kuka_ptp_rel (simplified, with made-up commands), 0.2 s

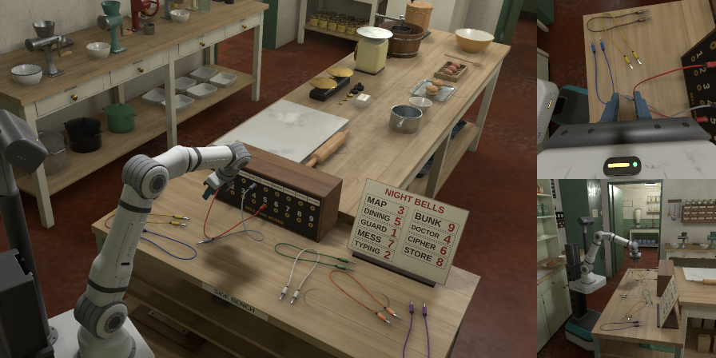R joints -13 22 87 31 76 -104, 554 233 218, -17 48 -86, 95 32 0, 27. Torso joints 390. Base. Camera -282 -1109 1297, 53 65 -54, 80 -60 6

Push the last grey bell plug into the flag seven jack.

PTP_REL {A1 -0.36, A2 4.41, A3 -3.66, A4 -2.01, A5 4.91, A6 -9.85}
